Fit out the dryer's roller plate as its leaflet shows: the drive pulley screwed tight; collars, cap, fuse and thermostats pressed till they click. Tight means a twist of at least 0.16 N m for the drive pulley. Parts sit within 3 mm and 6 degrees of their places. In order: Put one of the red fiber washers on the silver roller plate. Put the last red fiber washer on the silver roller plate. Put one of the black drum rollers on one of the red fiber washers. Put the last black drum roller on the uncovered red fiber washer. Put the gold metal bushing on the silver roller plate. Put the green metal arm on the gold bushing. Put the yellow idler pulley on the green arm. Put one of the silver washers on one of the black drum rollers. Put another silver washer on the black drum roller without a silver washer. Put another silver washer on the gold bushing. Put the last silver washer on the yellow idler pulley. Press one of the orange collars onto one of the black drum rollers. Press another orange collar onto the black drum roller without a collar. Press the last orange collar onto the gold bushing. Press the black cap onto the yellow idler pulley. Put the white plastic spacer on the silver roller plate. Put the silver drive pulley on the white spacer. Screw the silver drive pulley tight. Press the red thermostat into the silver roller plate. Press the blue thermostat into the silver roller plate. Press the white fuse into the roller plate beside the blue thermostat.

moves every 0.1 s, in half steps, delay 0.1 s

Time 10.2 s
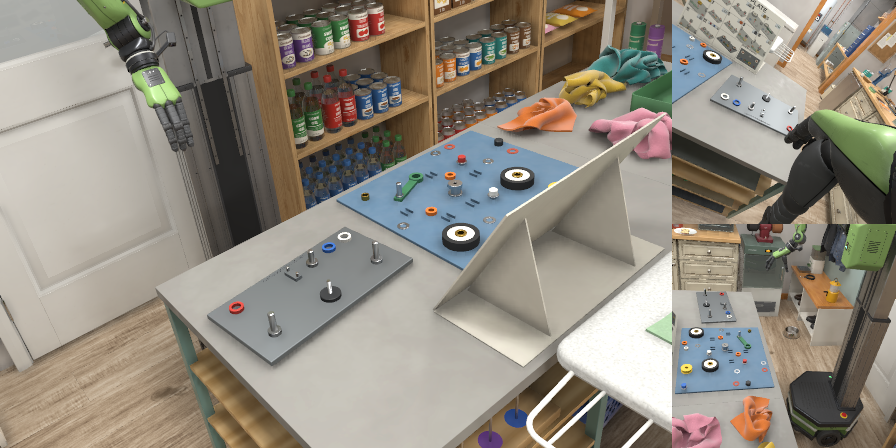C533 R404630547500600500554500416096t515488623i521606624m504606625r487607622e360516558

hold
Rm500498500
Ri498500500m500481499r500489501
Ri496500500m500456485r500458494
Ri495500500m502444462r502436467
Rm502458456r503448447
Ri498500500m502481468r502477457
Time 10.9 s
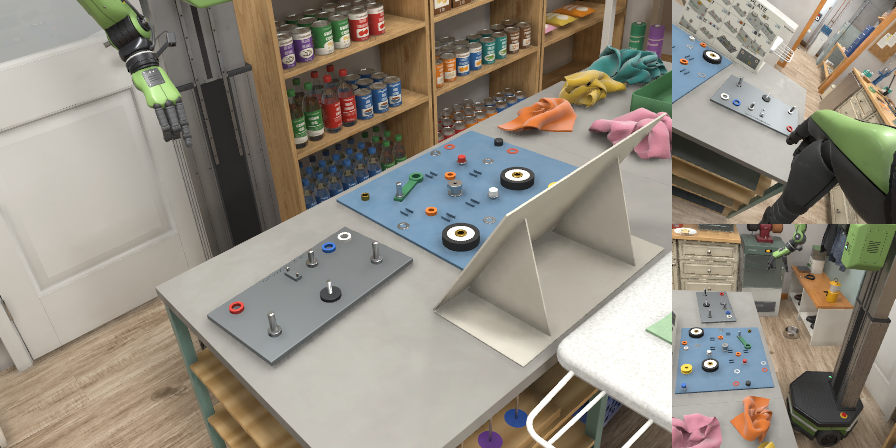C533 R404630547500600500554500416076t515488623i517605624m505553600r488551604e360516558

Rr501496478
Rm500499494r500499493
Rt500501500i500499500m500500495r500500495
R487494495500498497500t500509501i499491501r500501496
R482492492500496494500t500513501i500488501
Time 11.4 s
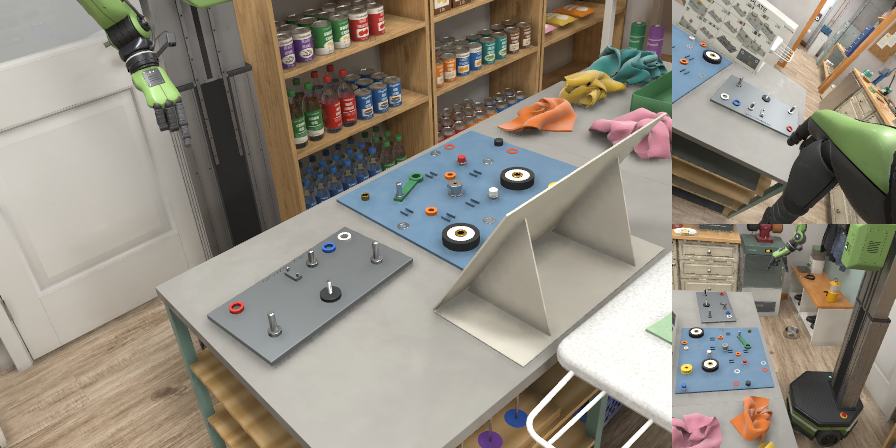C533 R404630547500600500554500416070t515489623i516604624m506543575r490540567e360516558

Rt500514500i500485496
Rt500512494i500486490
Rt500513486i501486483
Rt501511484i501489487
Rt501510488i501492493
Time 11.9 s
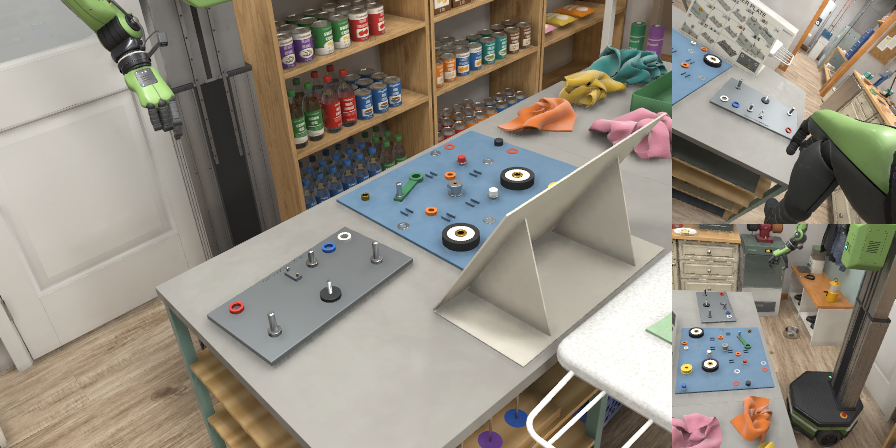C533 R402629546502600500555499417033t516513612i516578609m506543574r490540566e350518559

Ri500497498
Ri500498500
R499498499499500499500i500499499
R486488483492500494500t500505499i501495499m500500499r500500499
R470476465483500488500t500501499i500498499m501500500r500499500
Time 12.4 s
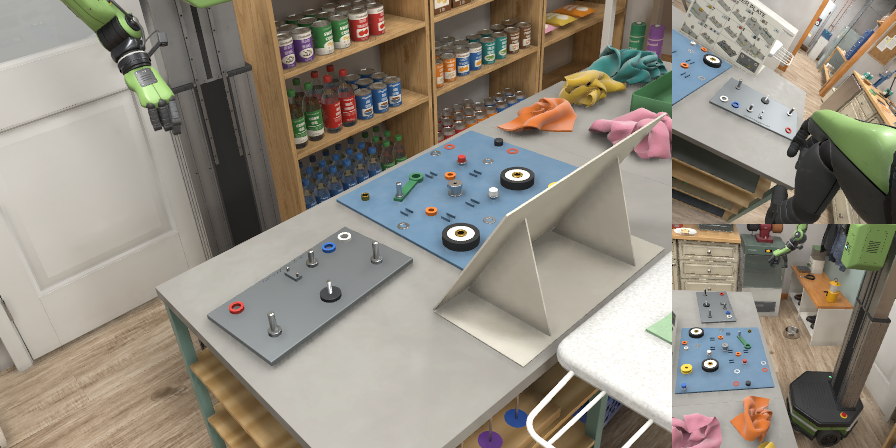C533 R401628545504600498555496417024t516519607i517573607m506543574r490540566e345519560

R457474458478502485500t500505499i501495499m500500499r500500498
R457478463475502485500t500499500i499503501m500500501r500500501
R467486471476504487500
R479492478476506487500r500500501
R486498483478506488500i500501500
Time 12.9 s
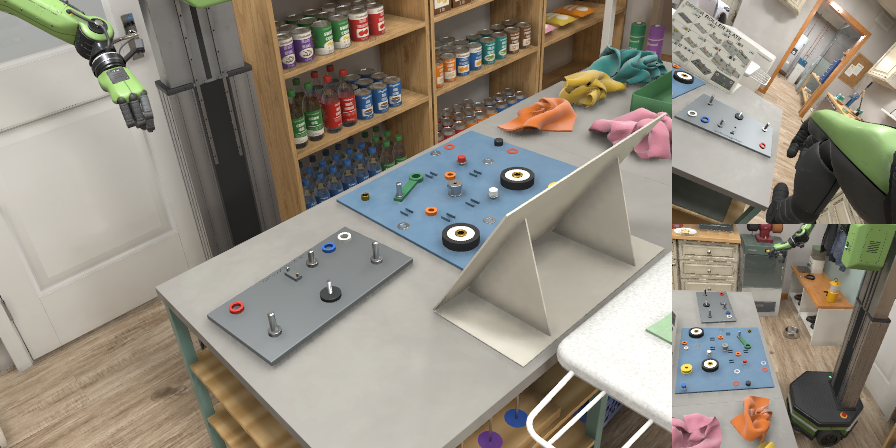C533 R393623535516596478551472418023t516520606i516573608m506543574r490540566e310544578

R490502487479508490500
R496506490480510491500
R507510490482512492500
R517516492483514494500
R526518492487514495500
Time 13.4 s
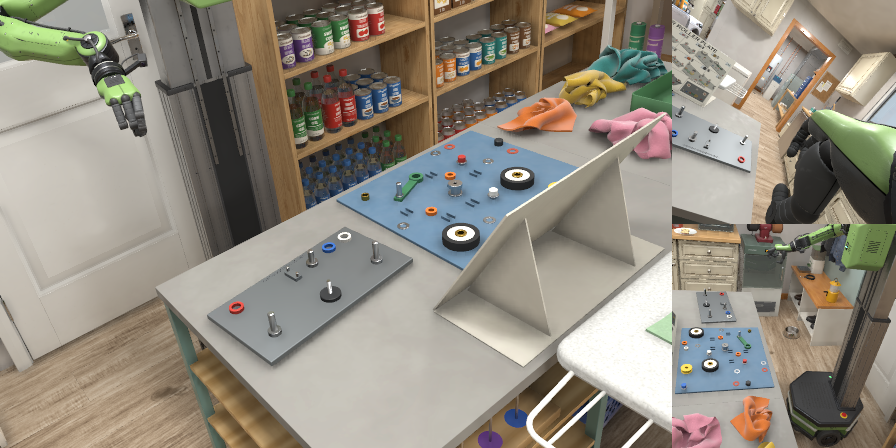C533 R392624532521590462542457420023t516520606i517573608m506543574r490540566e303576595

R536522491493516498500
R543526487499516501500
R558532483506516503500
R571534479514512506500
R587536476521508508500
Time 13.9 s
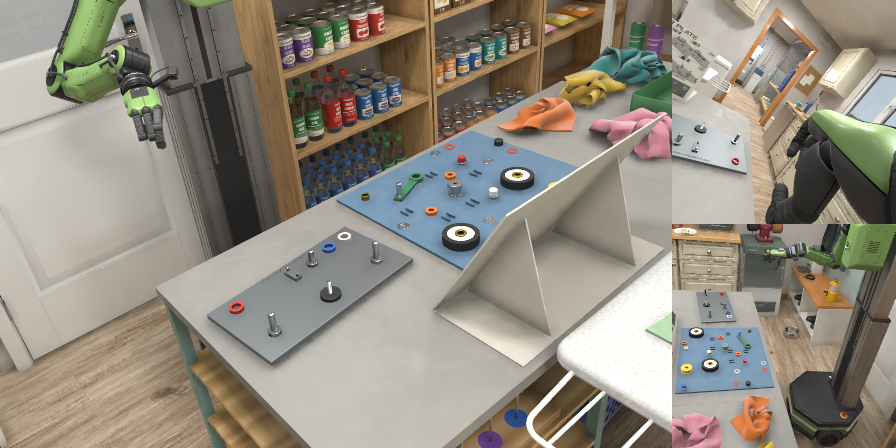C533 R403631529515589458530455416023t516520606i517573608m506543574r490540566e327618612

R596536470528502509500
R603530469529494511500
R604520470529488511500
R607508473528484509500
R608498475527482511500
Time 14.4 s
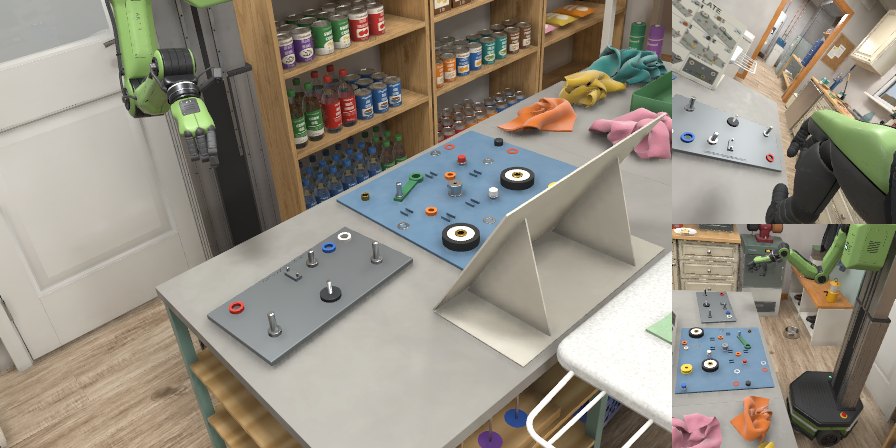C533 R428639522507598481536480409023t516520606i517573608m506543574r490540566e371631606

R608486478525478512500
R604480482524476511500
R568482491514484506500
R528492498
hold
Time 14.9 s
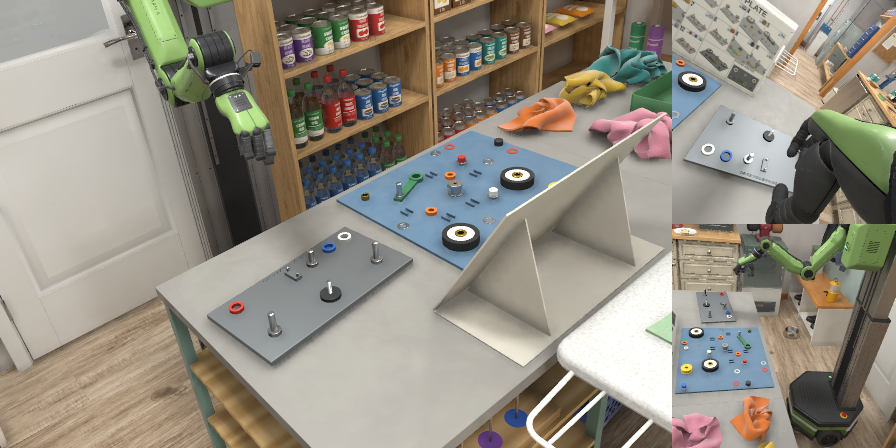C533 R450636518500600500552500414023t516520606i517573608m506543574r490540566e399620592

R497498503500500500500
hold
R501500499
R501502499
R500506500e499508501
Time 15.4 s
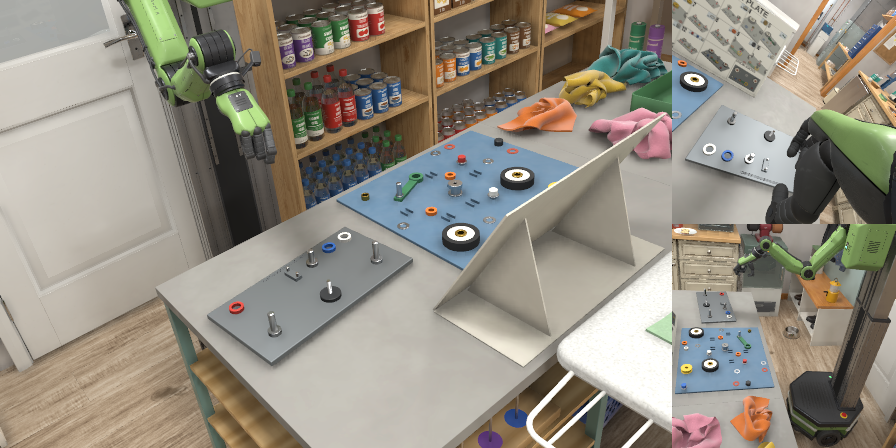C533 R450636518500600500552500414023t516520606i517573608m506543574r490540566e400620592

R499518501e499520501
R500536500e499536501
R500548500e499546501
R500558500e497550503
R500552500e497548503
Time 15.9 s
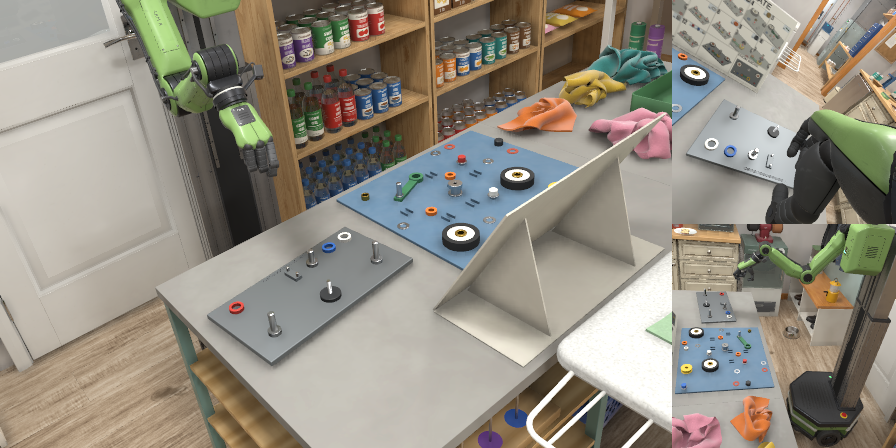C533 R450644518500600500552500414023t516520606i517573608m506543574r490540566e399626593

R500548500e499546501
R500542500e500544500
R500544500e500544500
R500544500e500544500
R500542500e500544500
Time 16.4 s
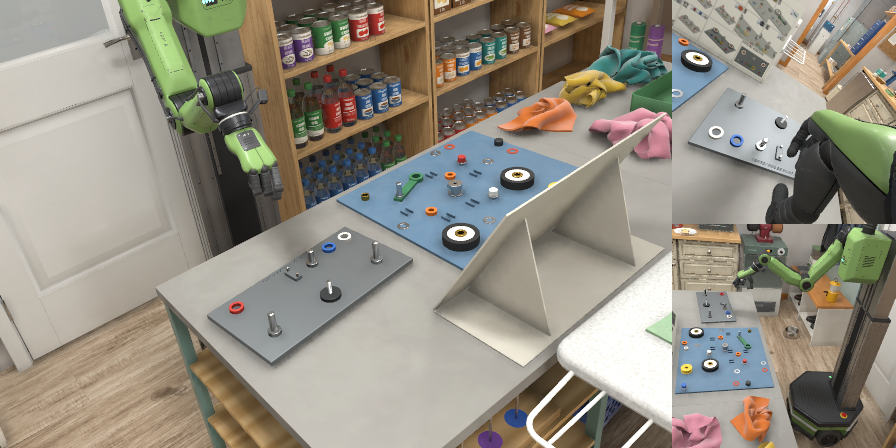C533 R450657518500600500552500414023t516520606i517573608m506543574r490540566e399638593

R500540500e500544500
R500538500e501542499
R500530500e502540496
hold
hold
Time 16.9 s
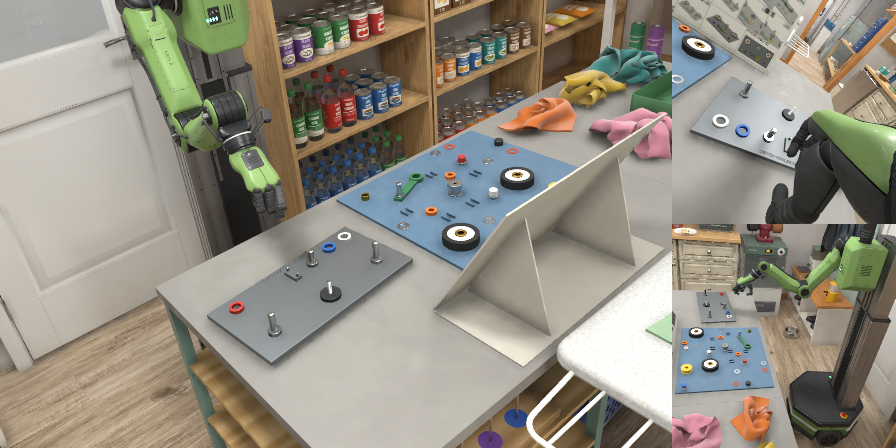C533 R450666518500600500552500414023t516520606i517573608m506543574r490540566e399649593

hold
hold
R500504500
hold
B500500504
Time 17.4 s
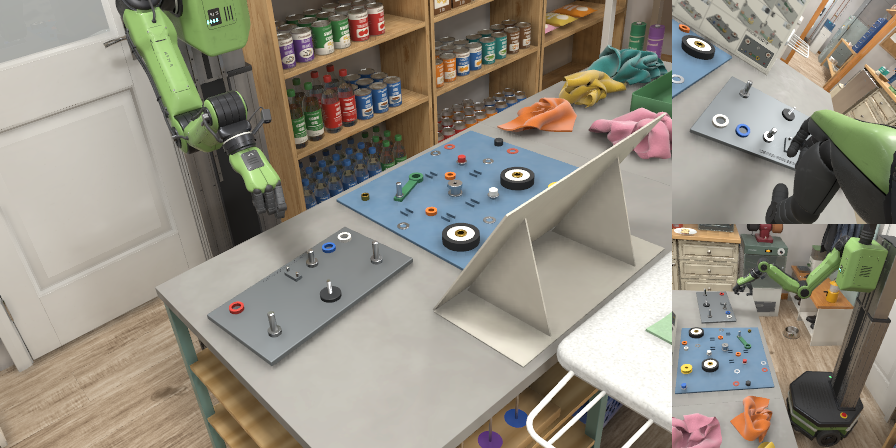C533 R450666518500600500552500414023t516520606i517573608m506543574r490540566e399650592

B500500513
B500500525
R503500500 B500500537
R504500502 B500500547
B500500557
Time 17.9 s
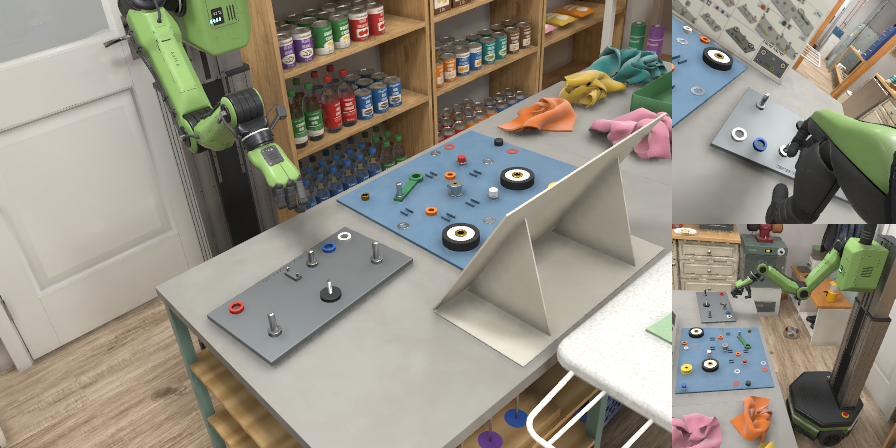C533 R465666524500600500560500420023t516520606i517573608m506543574r490540566e407650593

B500500565
R501500502 B500500572
R503500501 B500500577
B500500581
B500500583
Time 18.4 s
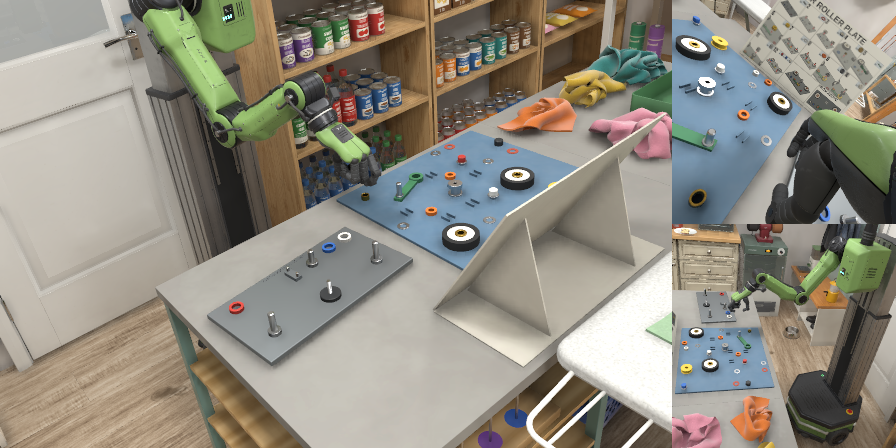C533 R497666542500600500577500436023t516520606i517573608m506543574r490540566e423650596

B500500583
B500500583
B500500581
B500500576
B500500570
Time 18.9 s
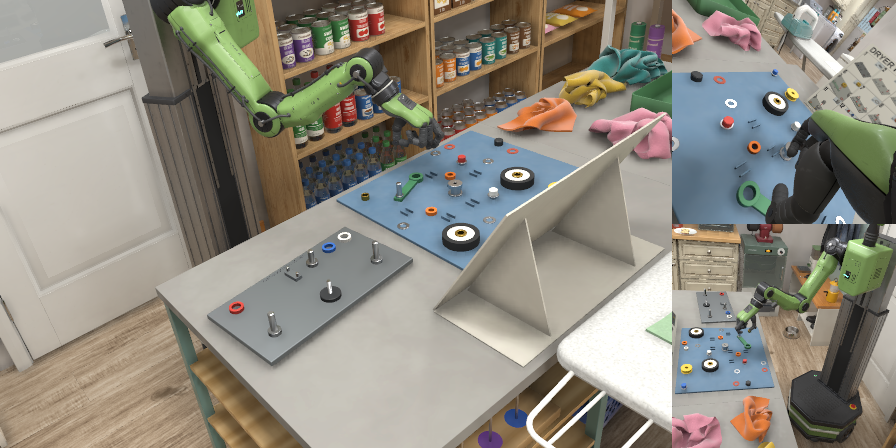C533 R531666576500600500592500461023t516520606i517573608m506543574r490540566e445650606

B500500562
B500500553
R498500500 B500500544
B500500533
B500500522
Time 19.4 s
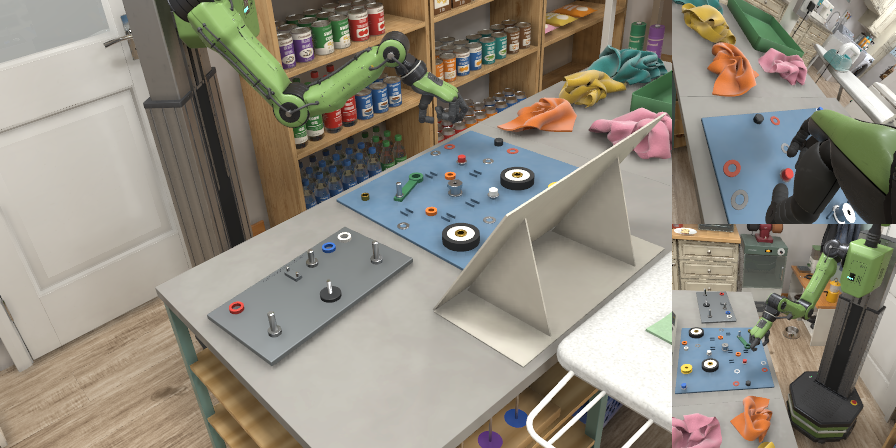C533 R547666604500600500598500480023t516520606i517573608m506543574r490540566e458650616

R500500500 B500500510
R498500498
hold
hold
hold
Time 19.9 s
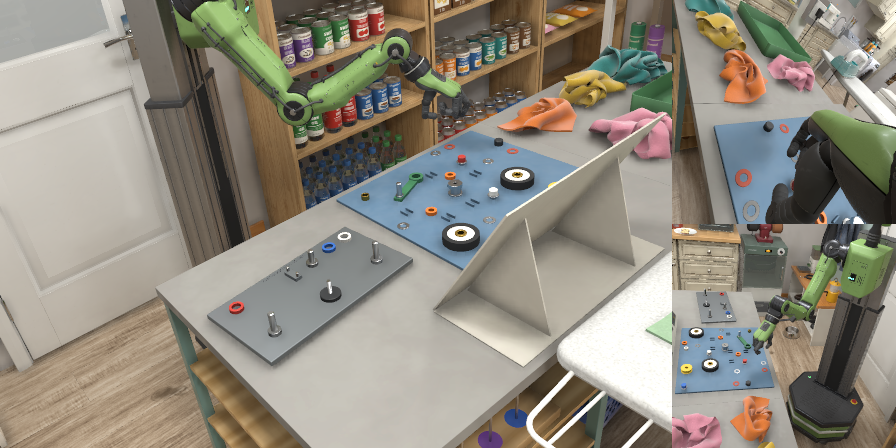C533 R549666607500600500598500482023t516520606i517573608m506543574r490540566e459650619

R511530515500494500500
R518560526500490500500
R520584528500490500500
R514586521500494498500
R505572511
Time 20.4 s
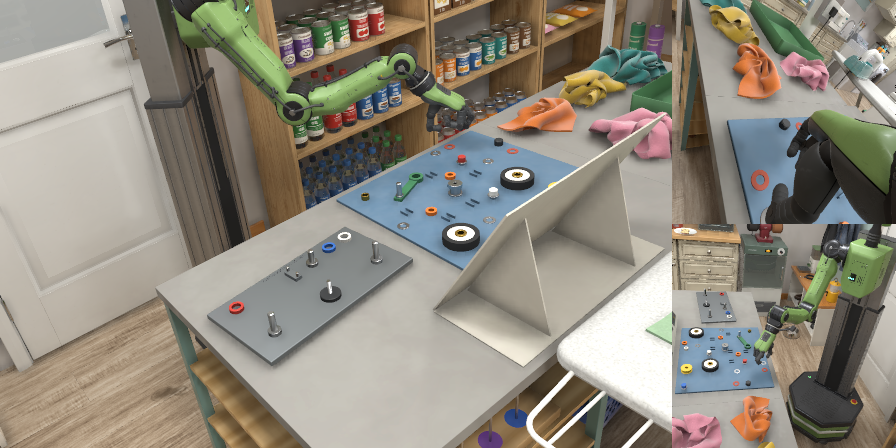C533 R552679612500600500599500488023t516520606i517573608m506543574r490540566e459651621

R502550504
R502530502
R500522502500500500500
R498512500
R498506500
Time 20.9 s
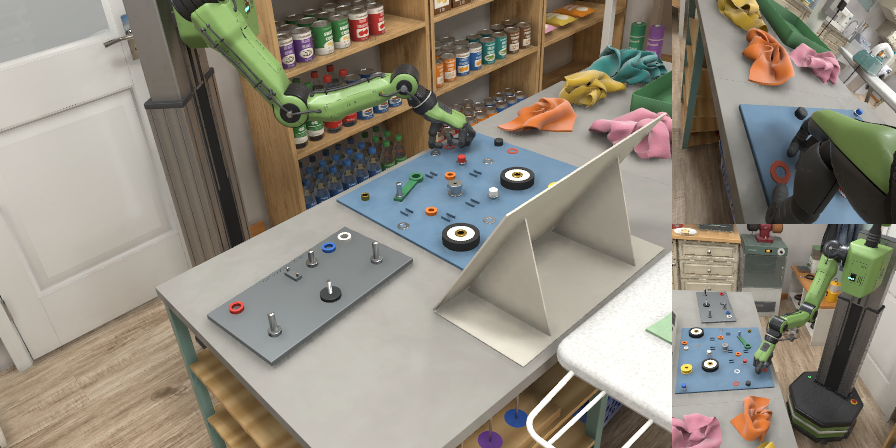C533 R552689613500600500599500488023t516520606i517573607m506543574r490540566e456652622

hold
hold
Rt500505500i500496501
R498504502
R498502502i501496501
R498502500i501495500
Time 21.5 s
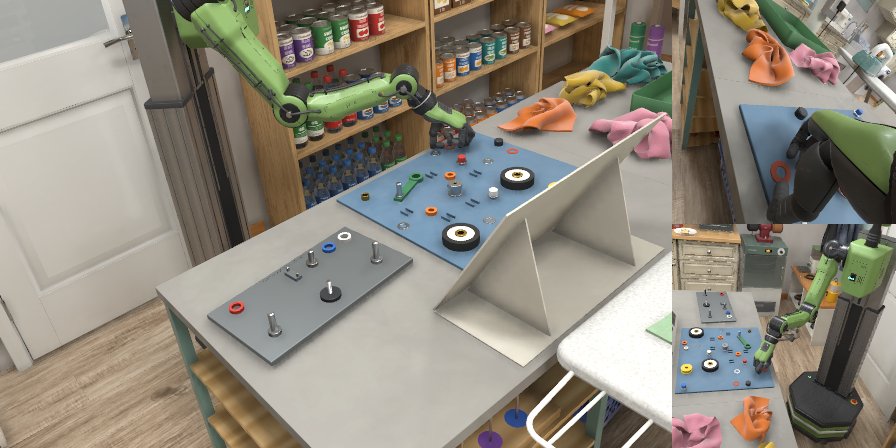C533 R552689613501600500599499488018t516524606i517570607m506543574r490540566e456652623

Rt501502500
Ri500495500
Rt501503500i500496501
Rt500503500i500496501
Rt500503500i500496501
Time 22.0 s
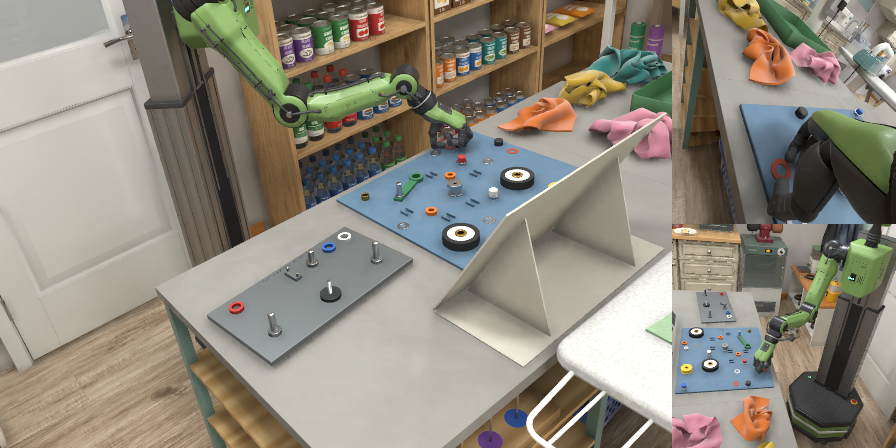C533 R552689613500600500599500488012t517527606i518564607m506543574r490540566e456652623

Rt500500499i500499500
Rt500502498i500497498m500500498r500500498
Rt500503498i501497498m500500497r500500497
R500500500t500504499i501496499m500500497
R500500500m500500497r500500497
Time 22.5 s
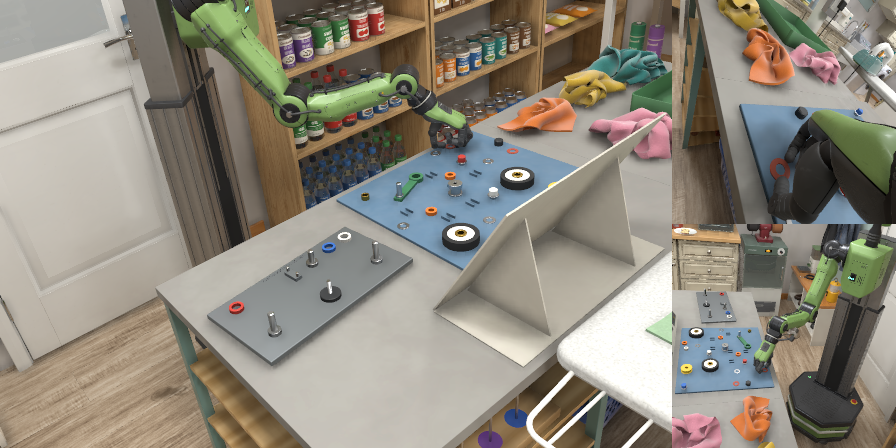C533 R552689613500600500599500488011t518528606i518564607m506543572r490540564e456652622

Rm500500497r500500497
R500502500m500500497
Rm500500497r500500497
hold
Rm500500497r500501498
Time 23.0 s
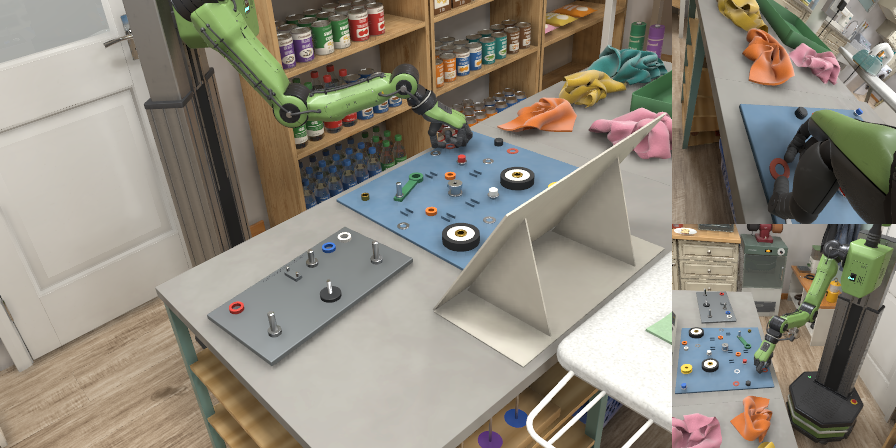C533 R552689613500600500599500488011t518528607i518564608m506543568r490540560e456652622

R500496500
R500488500
R502472500500498500500i500495497m500501499r500501499
R502454500
R504434498
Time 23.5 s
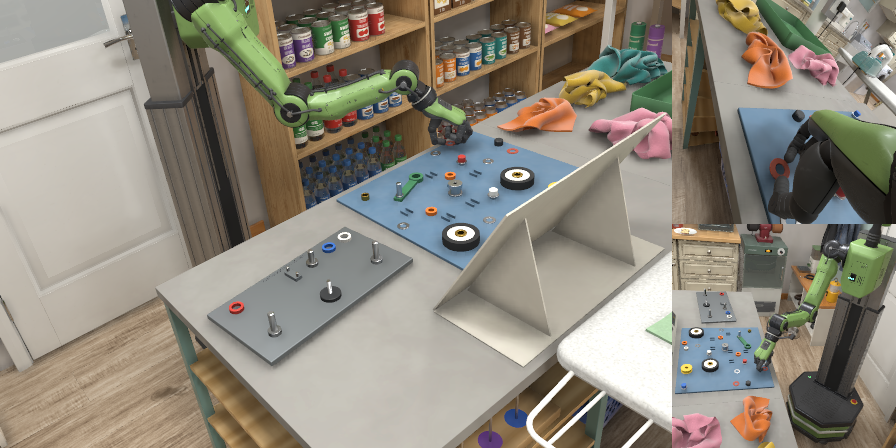C533 R552685613500600500599500489011t518528607i517564608m506544565r490542558e457652622

R507418495500500500500
R520424482500506500500
R540448459500512500500
R555474445500514502500
R558490441500514502500
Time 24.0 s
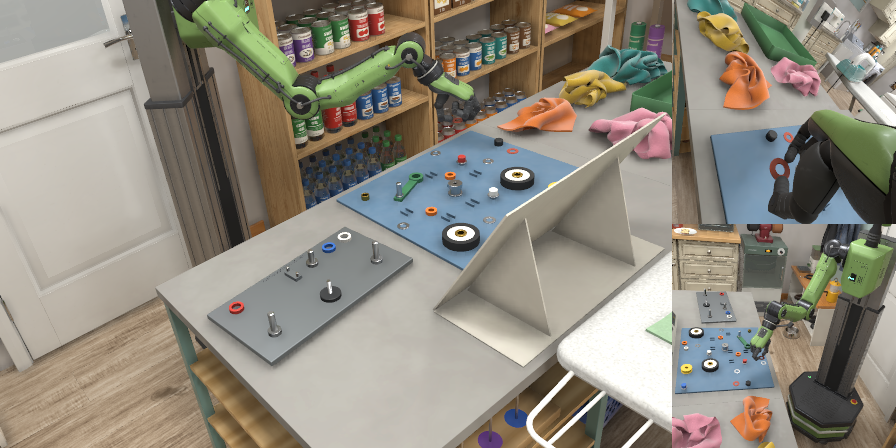C533 R559668606500600500598500483011t518528607i518564608m506544565r490542557e467644617

R542498456500510500500
R520500478
R505500494500502498500
hold
hold
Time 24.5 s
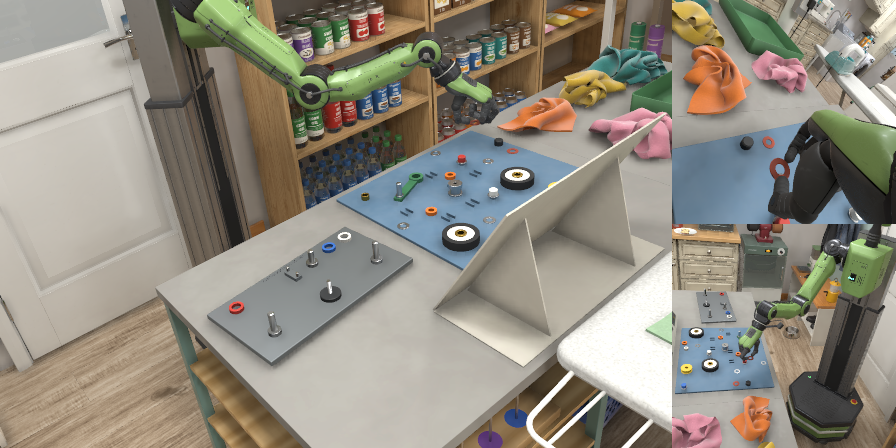C533 R565668600500600500597500478011t518528607i518564608m506544565r490542557e471639614

B500500498
B500500491
B499500481
B499500470
R498498498 B498500460
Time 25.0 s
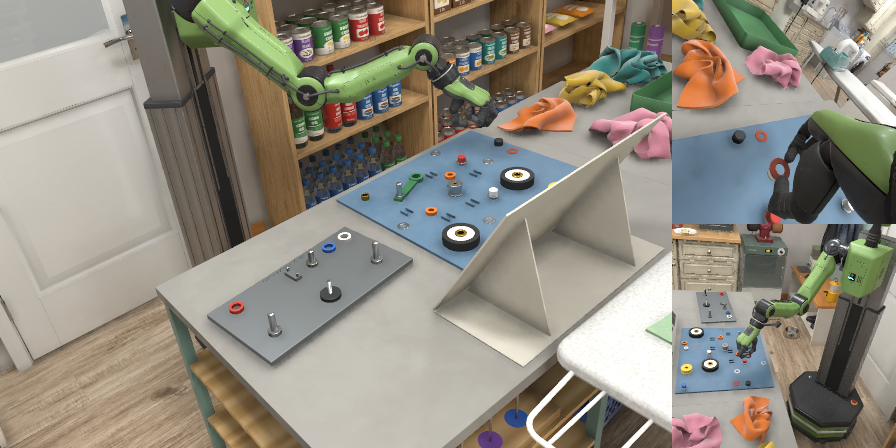C533 R561668592500600500596500473011t518528607i518564608m506544565r490542557e468639611

B498500451
R498500498 B498500443
B498500435
R498500498500500500500 B497500429
B497500424
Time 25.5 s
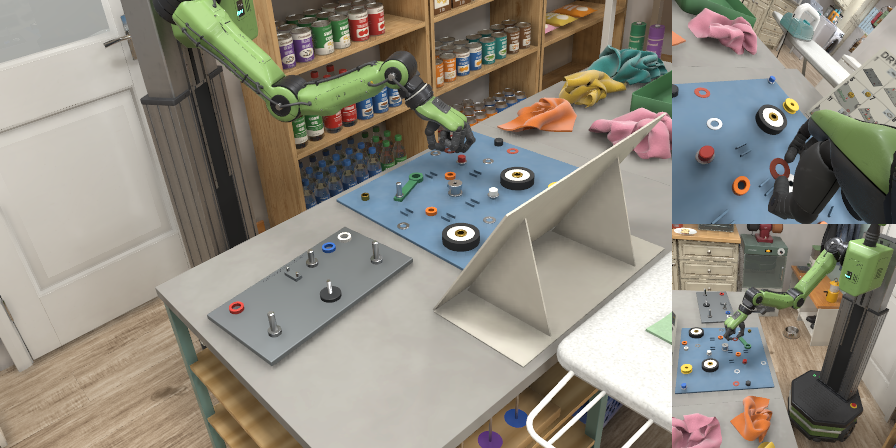C533 R543668564500600500590500456011t518528607i518564608m506544565r490542557e457639601

B497500420
B497500416
B497500415
B497500415
Rt500502498i501496498 B496500416
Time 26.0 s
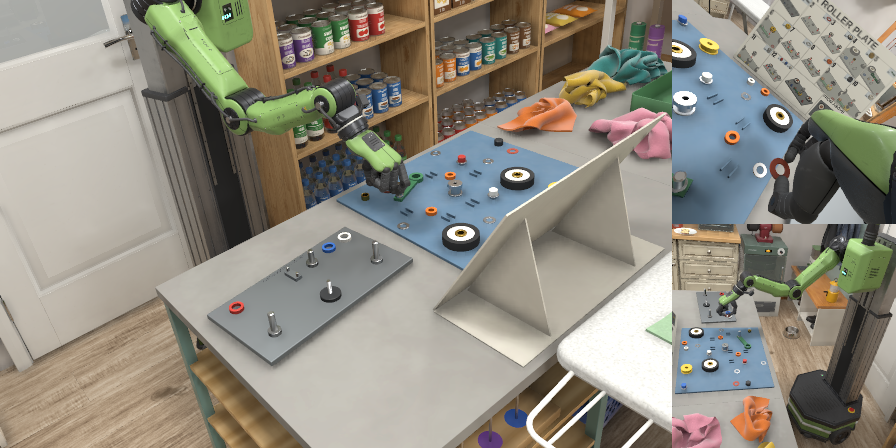C533 R499668525500600500571500430011t518528607i518564608m506544565r490542557e427639587

Rt500501499i501497499m500500501r500500501 B496500417
Rm500500502r500500502 B497500421
Ri500496499 B498500427
Rm500500502 B497500433
B497500440
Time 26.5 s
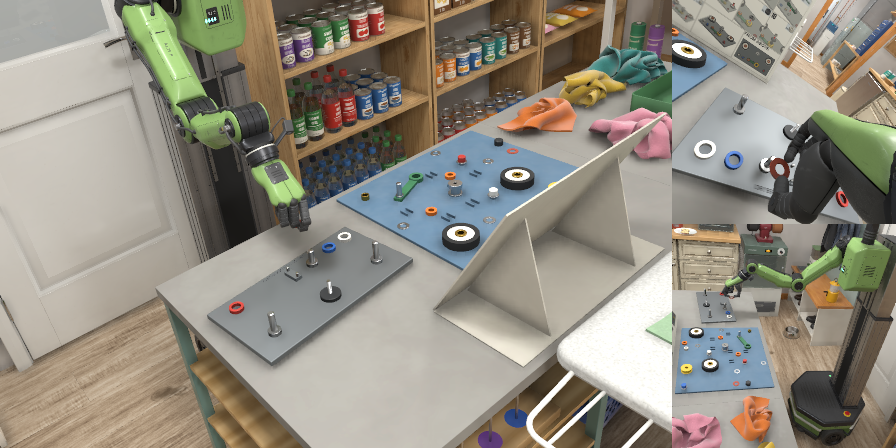C533 R454668504500600500549500413011t518528607i518564608m506544567r490542559e402639583

B498500448
R501500501 B499500457
B499500467
B499500476
B499500486
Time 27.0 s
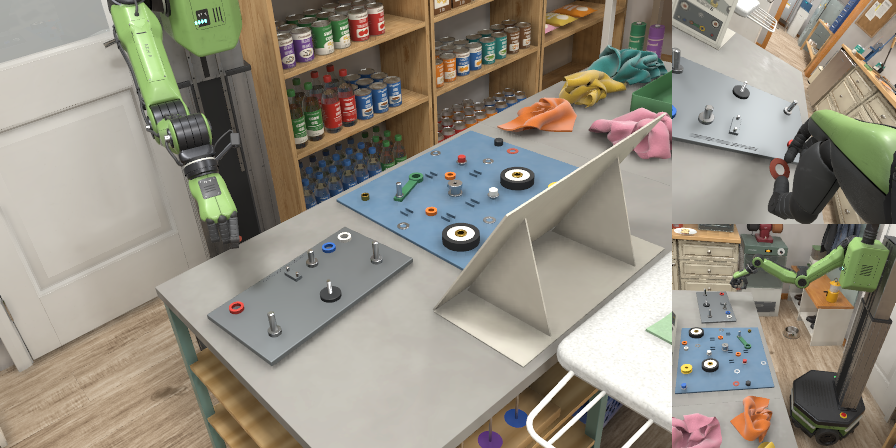C533 R430668498500600500537500407011t518528607i518564608m506544567r490542559e390639584

R502498501 B502500495
B512500499
B526500499
B540500498
B552500498
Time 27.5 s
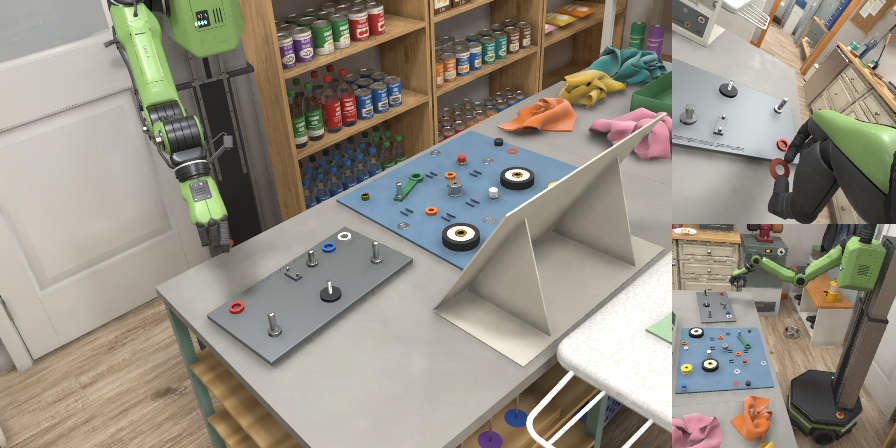C533 R429667492500600500535500406011t518528607i518564608m506544567r490542559e389639580

B560500497
B563500495
B562500494
B558500495
B549500496
